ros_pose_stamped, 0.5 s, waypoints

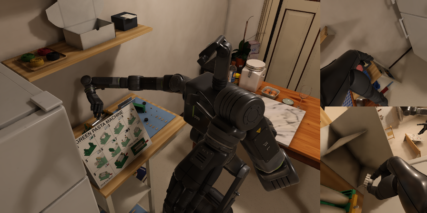R 367 -571 198, 41 32 -86, -19 95 27, 4, tips 15 34 124, 16 60 125, 7 45 63, -10 43 56, -22 42 51. L 515 322 622, 0 0 -100, -100 0 0, 96, tips 15 12 123, 21 -106 124, 4 -106 125, -13 -107 122, -28 -104 102. Base. Camera 746 514 1090, -50 -62 -61, -77 63 -2
right_pose: {position: {x: 0.3670, y: -0.5709, z: 0.1979}, orientation: {x: -0.062, y: 0.961, z: 0.153, w: 0.221}}
right_gripper: {position: 0.0036}
right_thumb: {thumb_x: 0.0153, thumb_y: 0.0338, thumb_z: 0.1243}
right_index: {index_x: 0.0156, index_y: 0.0598, index_z: 0.1252}
right_middle: {middle_x: 0.0066, middle_y: 0.0450, middle_z: 0.0632}
right_ring: {ring_x: -0.0101, ring_y: 0.0432, ring_z: 0.0556}
right_little: {little_x: -0.0218, little_y: 0.0418, little_z: 0.0507}
left_pose: {position: {x: 0.5147, y: 0.3217, z: 0.6217}, orientation: {x: -0.707, y: 0.707, z: 0.002, w: 0.001}}
left_gripper: {position: 0.0960}
left_thumb: {thumb_x: 0.0150, thumb_y: 0.0120, thumb_z: 0.1231}
left_index: {index_x: 0.0211, index_y: -0.1057, index_z: 0.1242}
left_middle: {middle_x: 0.0040, middle_y: -0.1062, middle_z: 0.1253}
left_ring: {ring_x: -0.0125, ring_y: -0.1069, ring_z: 0.1215}
left_little: {little_x: -0.0281, little_y: -0.1044, little_z: 0.1022}
base: {forward: 0.0000, left: 0.0000, turn_left: 0.000}

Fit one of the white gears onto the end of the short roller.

right_pose: {position: {x: 0.4166, y: -0.5429, z: 0.1971}, orientation: {x: -0.264, y: 0.962, z: 0.038, w: 0.055}}
right_gripper: {position: 0.0000}
right_thumb: {thumb_x: 0.0160, thumb_y: 0.0424, thumb_z: 0.1211}
right_index: {index_x: 0.0166, index_y: 0.0510, index_z: 0.1223}
right_middle: {middle_x: 0.0066, middle_y: 0.0444, middle_z: 0.0634}
right_ring: {ring_x: -0.0104, ring_y: 0.0427, ring_z: 0.0557}
right_little: {little_x: -0.0212, little_y: 0.0411, little_z: 0.0509}
left_pose: {position: {x: 0.5158, y: 0.3221, z: 0.6213}, orientation: {x: -0.707, y: 0.707, z: 0.001, w: 0.001}}
base: {forward: 0.0001, left: 0.0001, turn_left: 0.000}
